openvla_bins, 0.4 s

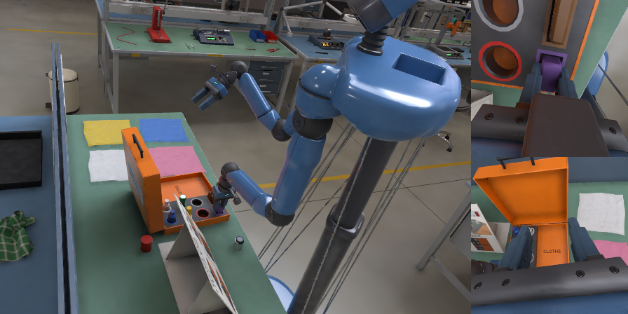R -155 -226 1572, -76 65 -9, -55 -56 62, 53. L -74 219 1651, -24 73 64, 87 -13 47, 25. Base. Camera 1978, 18 -81 -56

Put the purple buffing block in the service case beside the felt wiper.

128 128 128 128 128 128 145 128 128 128 128 128 128 116 128 128 128
